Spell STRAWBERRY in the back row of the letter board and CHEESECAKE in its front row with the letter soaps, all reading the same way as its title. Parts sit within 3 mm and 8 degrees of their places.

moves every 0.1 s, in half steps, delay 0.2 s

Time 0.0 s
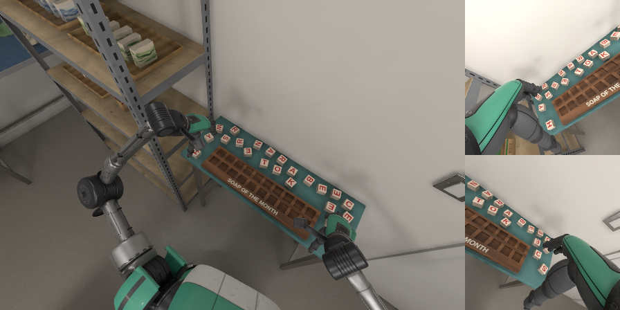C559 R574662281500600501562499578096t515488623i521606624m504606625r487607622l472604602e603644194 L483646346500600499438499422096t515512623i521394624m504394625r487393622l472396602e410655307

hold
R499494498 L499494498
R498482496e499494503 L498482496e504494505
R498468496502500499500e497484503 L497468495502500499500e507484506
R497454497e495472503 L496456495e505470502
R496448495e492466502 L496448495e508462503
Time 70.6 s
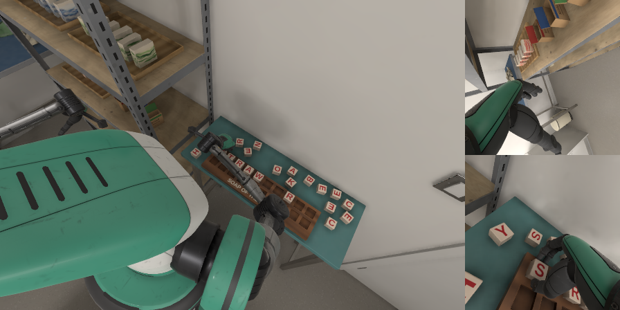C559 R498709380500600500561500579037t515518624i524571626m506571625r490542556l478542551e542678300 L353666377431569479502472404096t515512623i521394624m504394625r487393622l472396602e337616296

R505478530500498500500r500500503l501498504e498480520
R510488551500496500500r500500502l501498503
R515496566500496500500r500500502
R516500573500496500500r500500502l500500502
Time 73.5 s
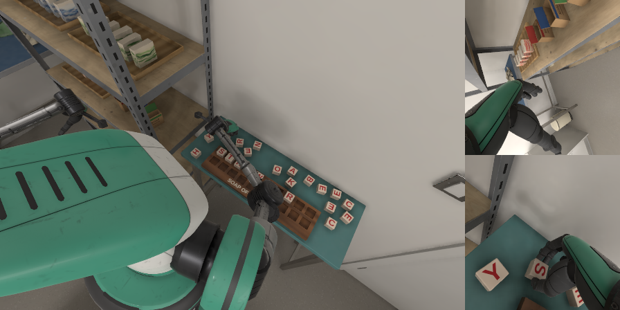C559 R502709401500600500557500582032t515521625i524568626m506569625r490540565l479539559e537671310 L353666377431569478502472404096t515512623i521394624m504394625r487393622l472396602e337616296

R523478450500466500500l500500498
R532490434500454500500m500493498r500500497l500500498
R537498422500446500500
R537498417500442500500t502517496r500501497l500501498
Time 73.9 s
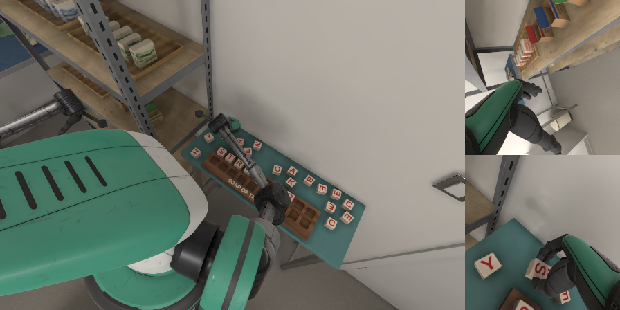C559 R504701396500600501546500589031t514522625i524567626m506568625r490540561l479540556e544670306 L353666377431569478502472404096t515512623i521394624m504394625r487393622l472396602e337616296

R538500413500440500500e591484407
R540498414500440500500r500501498l500501498
R538498415500440500500
R538498415500440500500t503516497r500501498l500501498
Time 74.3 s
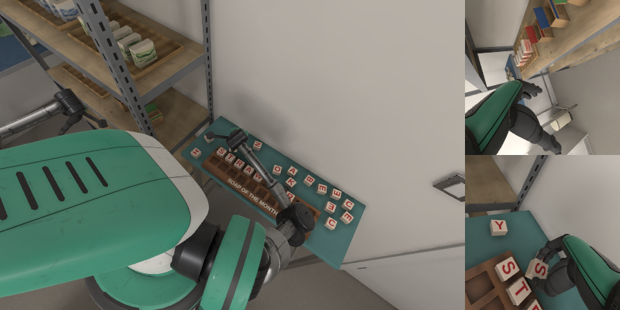C559 R512701380500600500508500600031t514522624i525567626m507569625r490541558l479541553e562671289 L353666377431569478502472404096t515512623i521394624m504394625r487393622l472396602e337616296

R540500417500440500500
R540500417500442500500
R540500417500442500500t502517496r499501499
R540498417500442500500
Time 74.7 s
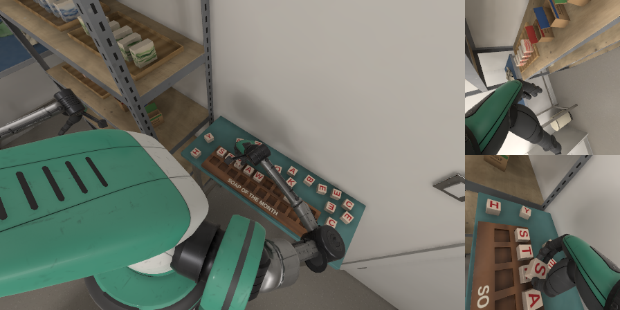C559 R520701362500600500467500594031t515522625i525567626m507568625r490542556l478542551e576663270 L353666377431569478502472404096t515512623i521394624m504394625r487393622l472396602e337616296

R537498422500446500500
R533500432499452501500
R525514450497464500500
R517524470499476499500
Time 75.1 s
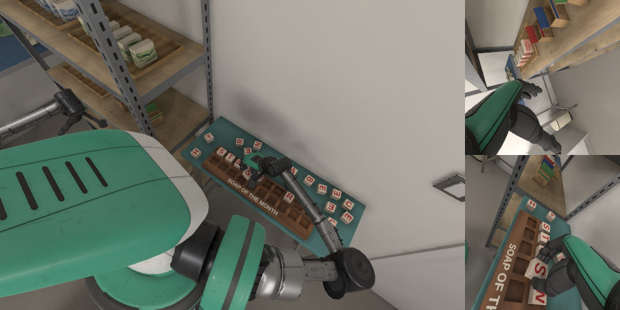C559 R527700345500600501433500574031t515522625i525567626m507568625r490542556l478542551e583651254 L353666377431569478502472404096t515512623i521394624m504394625r487393622l472396602e337616296

R509530484500488500500
R504524496499496501500
R501516499
R500510500
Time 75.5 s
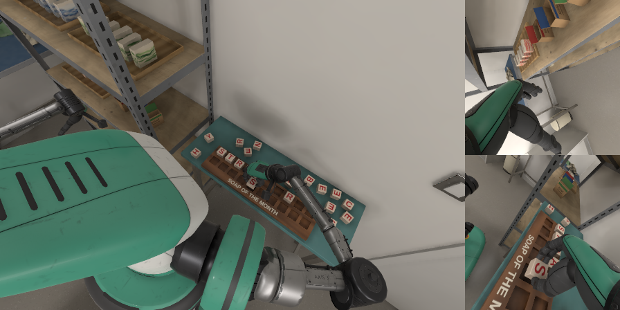C559 R531704338500600500420500560031t515522625i525567626m507568625r490543556l478542551e584647248 L353666377431569478502472404096t515512623i521394624m504394625r487393622l472396602e337616296

hold
hold
hold
R501502501
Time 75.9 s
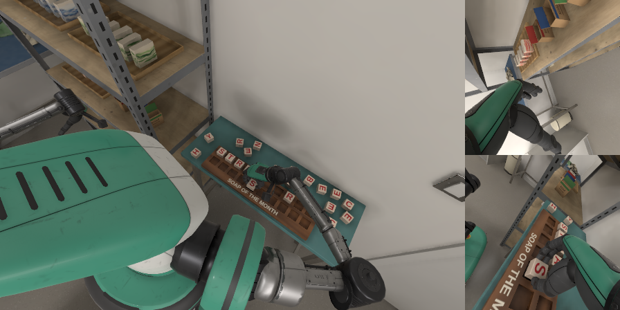C559 R531707338500600499420500560031t515522625i525567626m507568625r490543556l478542551e583648249 L353666377431569479502472404096t515512623i521394624m504394625r487393622l472396602e337616296

R501506501
R501510501500502500500
R500514500
R500514500
R500514500
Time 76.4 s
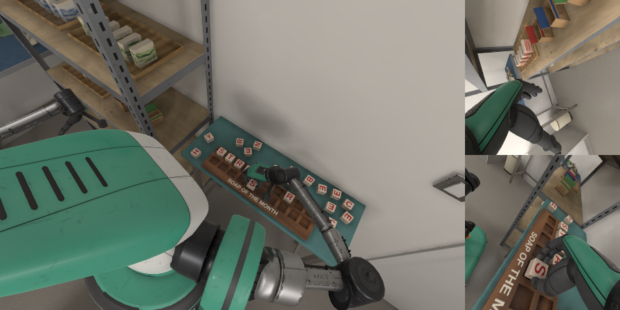C559 R531708338500600500420500560031t515522625i525567626m507568625r490543556l478542551e583648249 L353666377431569479502472404096t515512623i521394624m504394625r487393622l472396602e337616296

hold
hold
hold
R500502500t501509499i499495499m500497499
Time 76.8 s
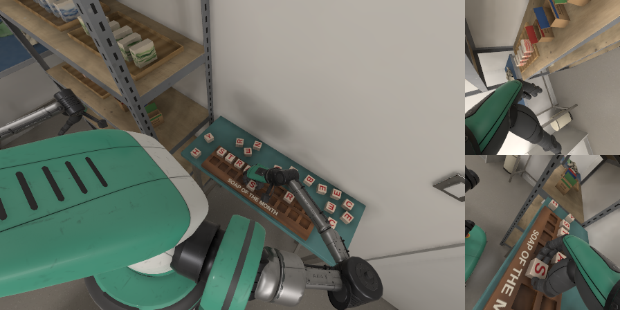C559 R531711338500600499420500560031t515522625i525567626m507568625r490543556l478542551e583649249 L353666377431569479502472404096t515512623i521394624m504394625r487393622l472396602e337616296

Rt500501500i500499500m500499500
Rt500499500i500501500m500501500
R500500500t500499500i500502500m500502500
R500494500t500498500i500502500m500502500
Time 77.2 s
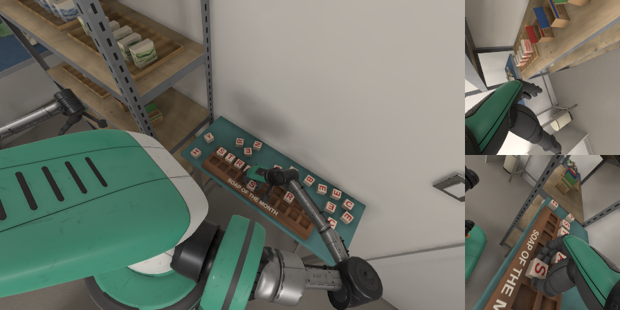C559 R531711338500600500420500560034t515520625i525568626m507569626r490543556l478542551e583649249 L353666377431569479502472404096t515512623i521394624m504394625r487393622l472396602e337616296

R500484500t500497500i500503500m500503500
R500472500t500493500i500510500m500508500r500500503l500499503
R497468500i499510500m500509500r500499503
R486468506500508500500r500498507l501498506
R472474518500520500500t500499500r500499504l501499503
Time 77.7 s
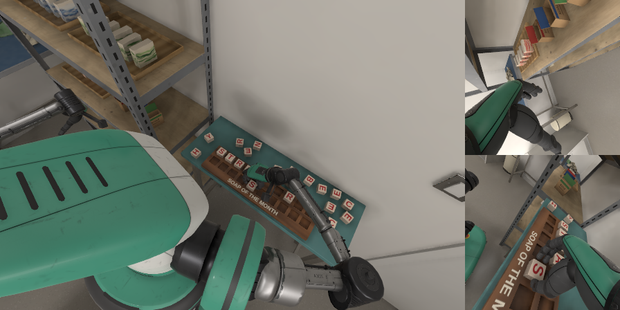C559 R531708338500600500420500560041t515517625i525573626m507573625r490542556l478542551e583648249 L353666377431569478502472404096t515512623i521394624m504394625r487393622l472396602e337616296

R450486533499536501500r500500504l500500503
R432496543499548501500r500500502l500500502
R419500551499554501500r500500502
R415500555499558501500r500500502
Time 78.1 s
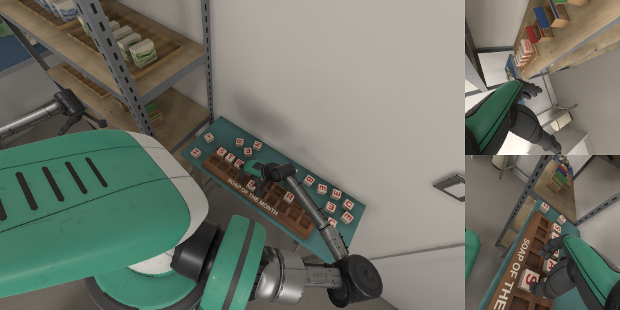C559 R526703341500600499429500571052t515513625i524580626m507580626r490541562l478540556e583650252 L353666377431569479502472404096t515512623i521394624m504394625r487393622l472396602e337616296

R415500555500560503500r500500502l501500501
R414500556500562503500
R415500555500562500500r500499501e420570600
R413502555500562500500l500499501e407560605
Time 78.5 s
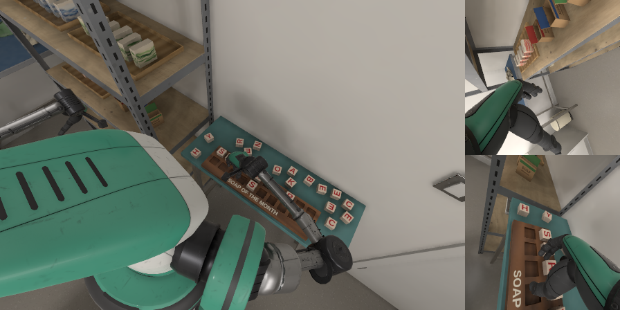C559 R510703352499600499462501593052t515513625i524580626m507580626r490541565l478540558e575665266 L353666377431569479502472404096t515512623i521394624m504394625r487393622l472396602e337616296

R414500556500562500500e397548601
R414502556499562501500
R415500555500562500500
R415502552500560500500
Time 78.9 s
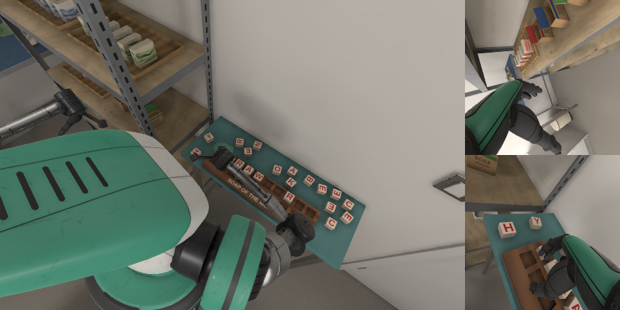C559 R493703364497600500505500600052t515513625i524580626m507580626r490540566l478539559e557677287 L353666377431569479502472404096t515512623i521394624m504394625r487393622l472396602e337616296

R421502549500556500500
R429504543500550500500e393488556
R446514531500536500500e426480540
R467522521501524501500e460480528
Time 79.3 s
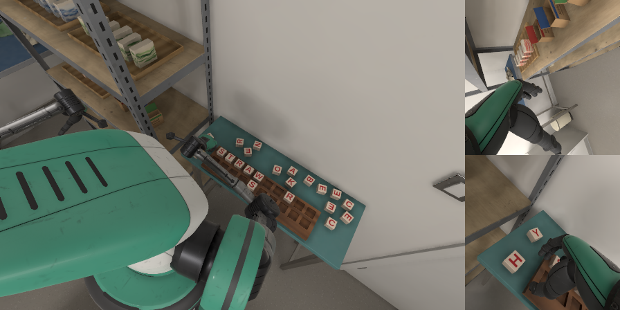C559 R476703375497600501546500589052t515513625i524580626m507580626r490540566l478539560e532680303 L353666377431569479502472404096t515512623i521394624m504394625r487393622l472396602e337616296

R485524510501512501500e488486516
R496520504e503490508
R500514500500500500500e509492505
R501508499e509492505
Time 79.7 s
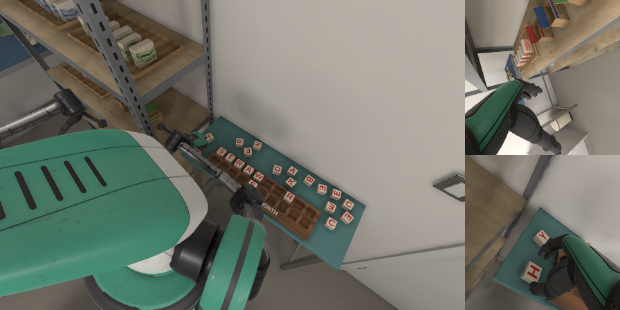C559 R468706380497600502562500578052t515513625i524580626m507580626r490540566l478539560e522677309 L353666377431569479502472404096t515512623i521394624m504394625r487393622l472396602e337616296

Re507496504
hold
R500500500
hold
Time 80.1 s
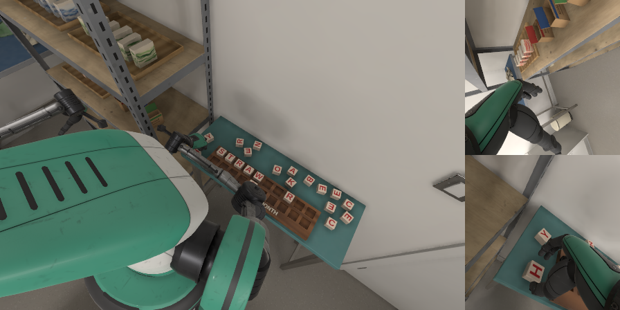C559 R468709380497600503562500578052t515513625i524580626m507580626r490540566l478539560e523675310 L353666377431569479502472404096t515512623i521394624m504394625r487393622l472396602e337616296

R500502500t500503500i500497500m500497500
R500514500t500505500i500494500m500495500
R500526500500502500500m500495500
R500524500t500505500i500494500m500495500
R500512500t500505500i500493500m500495500
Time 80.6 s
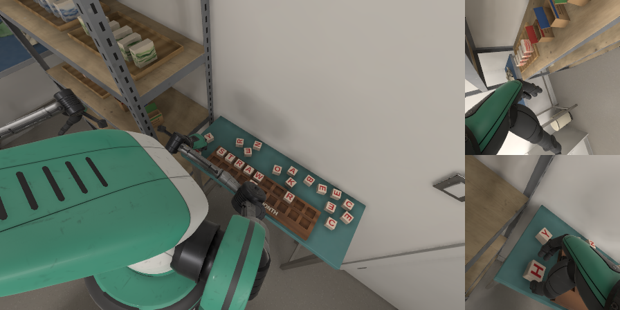C559 R468710380497600502562500578045t515516625i524576626m507577626r490540566l478539560e523676310 L353666377431569479502472404096t515512623i521394624m504394625r487393622l472396602e337616296

Rt500505500i500493500m500494500
Rt500505500i500493500m500494500
Rt500501500i500498500m500494500
R500498500t500504499i500496499m500499499
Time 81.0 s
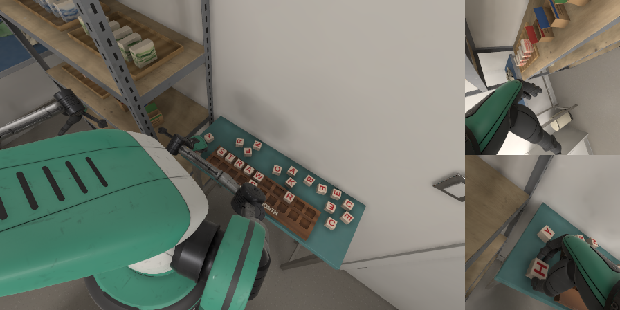C559 R468713380497600503563500578035t515521625i524570626m507571626r490540566l478539560e523677309 L353666377431569479502472404096t515512623i521394624m504394625r487393622l472396602e337616296

R500488500t501510497i499494498m499497498r500500499l501500499e504492507
R500474500t501516497i499492498m499496498r500500497l501501497e509482514
R500458500t501517496i499492498m499494498e512472519
R501448499500498500500r500500497e510472518
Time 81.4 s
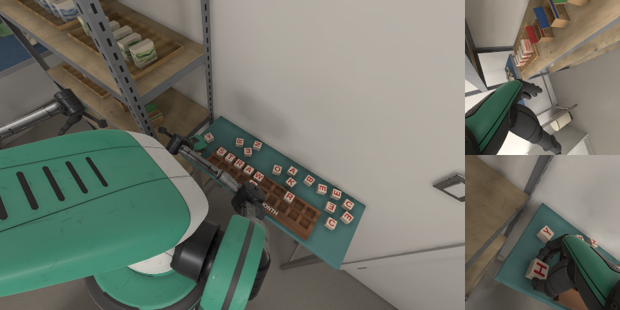C559 R468711380497600503563500578032t515521624i524568626m506569625r490540565l479539559e523676310 L353666377431569478502472404096t515512623i521394624m504394625r487393622l472396602e337616296

R507450496500490500500i499491498r500500497l501500498
R514462491500480500500m500493498l501500498
R526478484500464500500t502515497r500500497l500500498
R535490481500452500500r500501497l500500498
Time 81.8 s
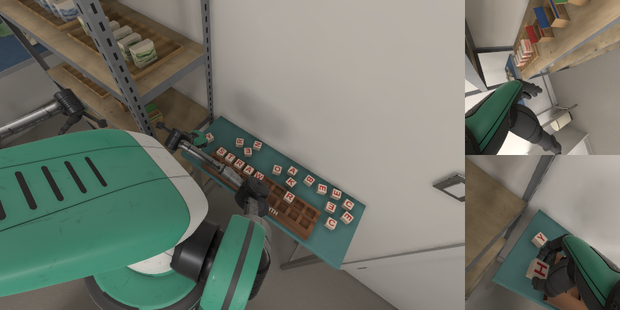C559 R468703380497600503561500579031t515522624i524568626m506569625r490540562l479540556e526671313 L353666377431569478502472404096t515512623i521394624m504394625r487393622l472396602e337616296

R542498476500444500500
R543498475500440500500r500501497l500501498
R543498475500438500500
R543498477501438501500
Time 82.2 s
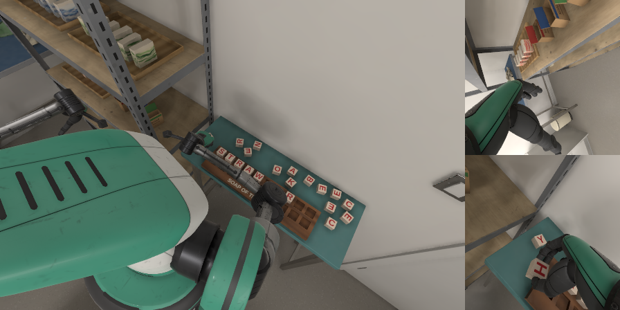C559 R476701375497600501529500596031t515522624i524568626m506569625r490541559l479540553e540671308 L353666377431569478502472404096t515512623i521394624m504394625r487393622l472396602e337616296

R543498477501438501500m500494498r500501499l500501499
R543498475500438500500
R543498475500440500500
R545498476500440500500r500501499
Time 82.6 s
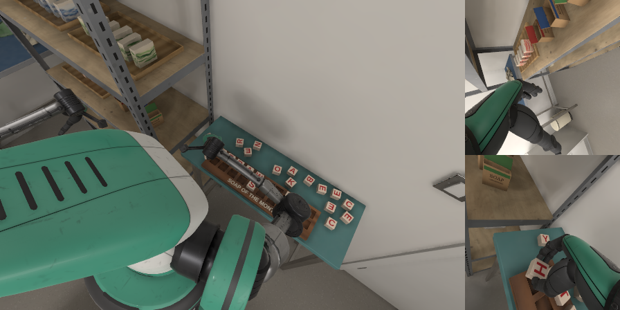C559 R484701370496600500485500599031t515522624i524568626m506569625r490541557l478541552e557669298 L353666377431569478502472404096t515512623i521394624m504394625r487393622l472396602e337616296

R543498477501440501500
R543498477501440501500
R539500479500444500500
R536502482501450499500
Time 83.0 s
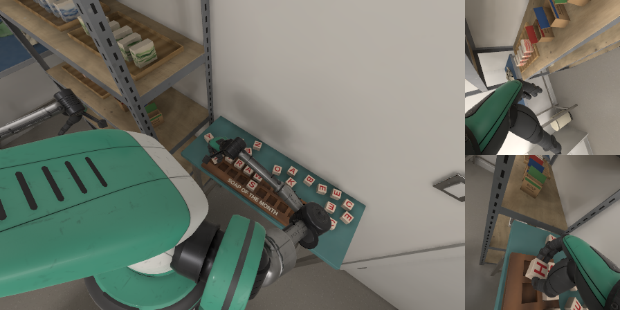C559 R493700365497600498445500584031t515522624i524568626m507569625r490542556l478542551e568663288 L353666377431569478502472404096t515512623i521394624m504394625r487393622l472396602e337616296

R526512486501462499500
R517522491500474500500
R508528494
R504524498
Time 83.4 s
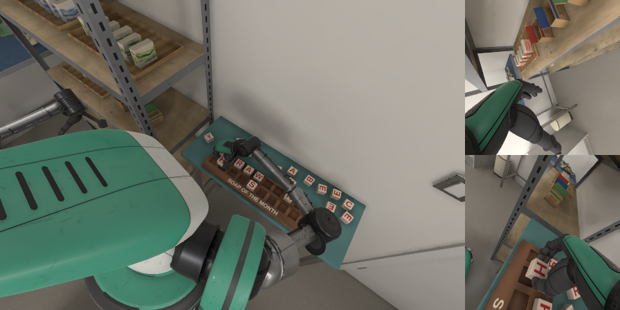C559 R499701362498600498423500564031t515522624i524568626m507569625r490542556l478542551e573659284 L353666377431569479502472404096t515512623i521394624m504394625r487393622l472396602e337616296

R501516499
R499510499
hold
hold
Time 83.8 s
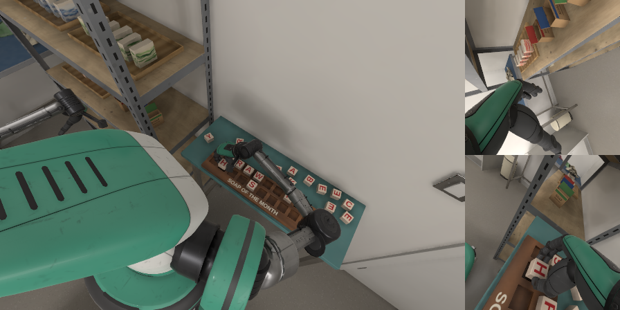C559 R500706361498600497420500560031t515522624i524568626m507569625r490542556l478542551e573661283 L353666377431569479502472404096t515512623i521394624m504394625r487393622l472396602e337616296

hold
R500502500
R500508500500502500500
R500514500
R500516500
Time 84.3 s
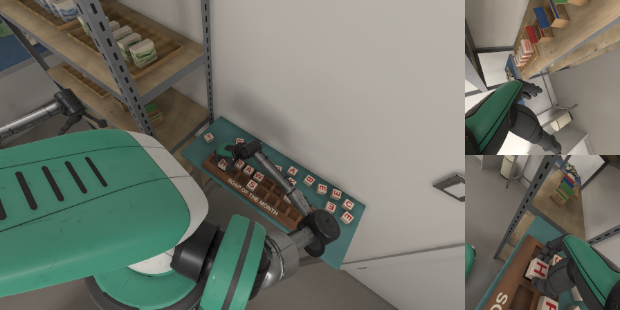C559 R500707361498600497420500560031t515522624i524568626m507569625r490542556l478542551e572661283 L353666377431569479502472404096t515512623i521394624m504394625r487393622l472396602e337616296

R501514499
R501512499
R500508500
hold
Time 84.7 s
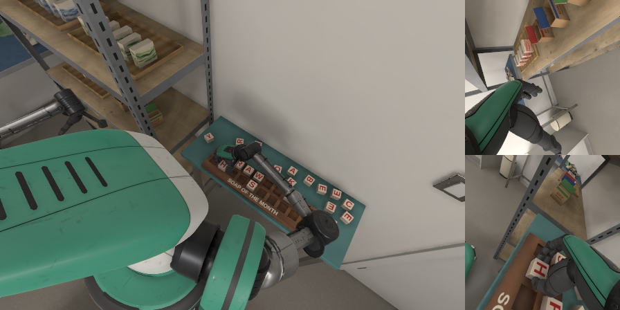C559 R500710361498600497420500560031t515522624i524568626m507569625r490542556l478542551e572662282 L353666377431569479502472404096t515512623i521394624m504394625r487393622l472396602e337616296

R500500500
hold
Rt502512498i499493498m500495499
Rt501504500i500498500m500498500
R500502500t500499500i500501500m500501500
Rt500499500i500501500m500501500
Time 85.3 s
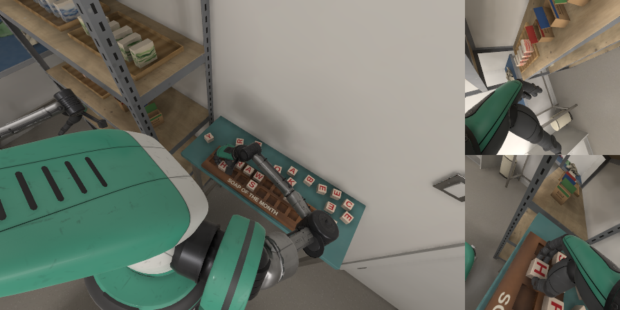C559 R500711361498600497420500560031t515522624i524568626m507569625r490542556l478542551e572662282 L353666377431569479502472404096t515512623i521394624m504394625r487393622l472396602e337616296

Rt500498500i500502500m500502500
R500494500t500498500i500502500m500503500
R500484500t500495500i500507500m500506500r500499501l500499501
R500472500t500492500i500511500m500509500r500497503l500499504
R500466500500502500500t500495500r500498506l500499503
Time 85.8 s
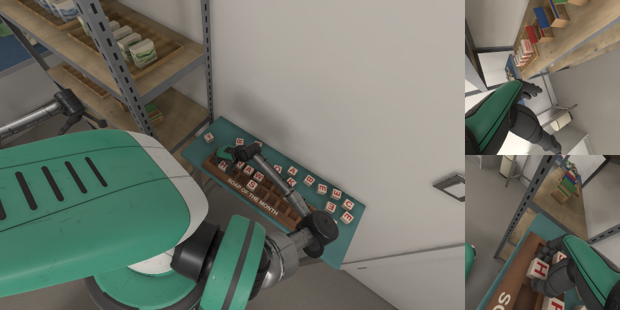C559 R500711361498600497420500560036t515519625i524570626m507571626r490542556l478542551e572662282 L353666377431569478502472404096t515512623i521394624m504394625r487393622l472396602e337616296

R506466508499508501500i500505500l501498504
R512472522497518503500l501498503
R522484540496532504500r500500502l501499503
R530494553495542506500r500500502
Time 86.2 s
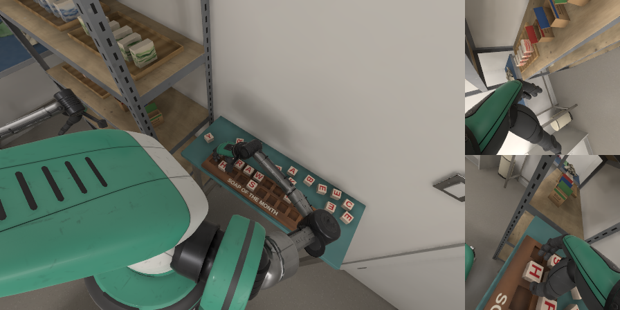C559 R500706361498600497421500561052t515513625i524580626m507580626r490540560l478540555e573661283 L353666377431569479502472404096t515512623i521394624m504394625r487393622l472396602e337616296

R536500561495550506500r500500502l500500502
R537500563495554506500r500500502
R537500563496554507500r500500502l500500502e491500519
R537500563497554509500e489500520
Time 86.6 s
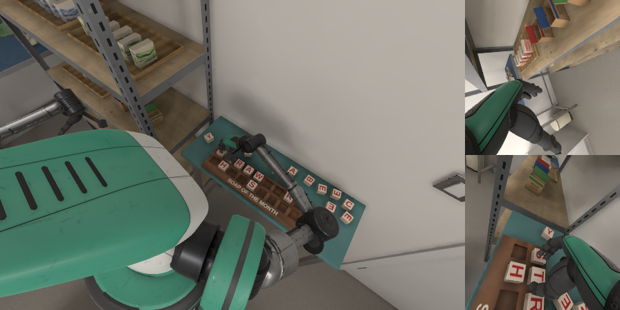C559 R506703371493600495441500581052t515513625i524581626m507580626r490540564l479539558e572661285 L353666377431569479502472404096t515512623i521394624m504394625r487393622l472396602e337616296

R537500565499554510500
R536498564499554510500
R533500558499550507500
R531502551499544507500
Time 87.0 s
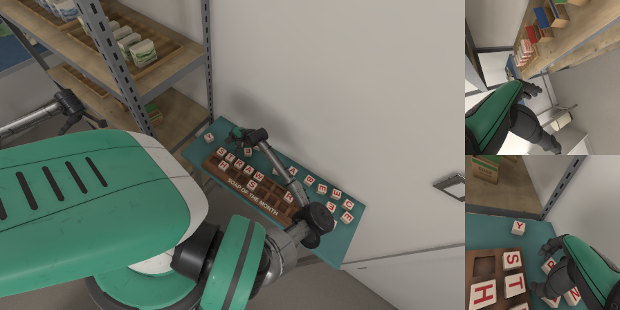C559 R513703384485599496476500597052t515513625i524581626m507580626r490540566l478539560e569661289 L353666377431569479502472404096t515512623i521394624m504394625r487393622l472396602e337616296

R524512536500534506500
R515524525502522504500
R506528511501510501500
R502524504
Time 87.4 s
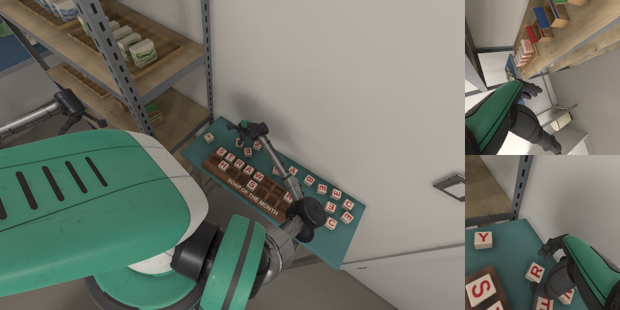C559 R519704395479598501507501600052t515513625i524581626m507580626r490540566l478539560e565663293 L353666377431569479502472404096t515512623i521394624m504394625r487393622l472396602e337616296

R501516499
R500510500
R500506500
hold
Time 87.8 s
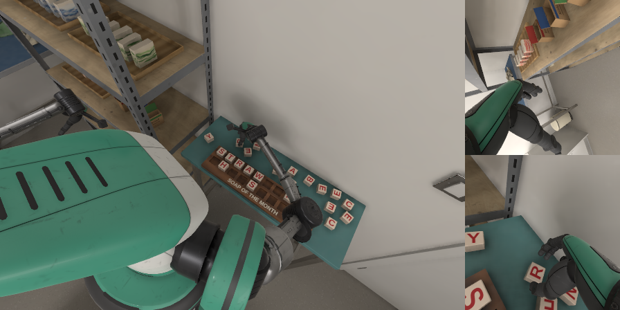C559 R520708397479598502512500599052t515513625i524581626m507580626r490540566l478539560e564665294 L353666377431569479502472404096t515512623i521394624m504394625r487393622l472396602e337616296

hold
hold
R501514499t500503500i500497500m500497500
R501530499t500505500i500495500m500494500
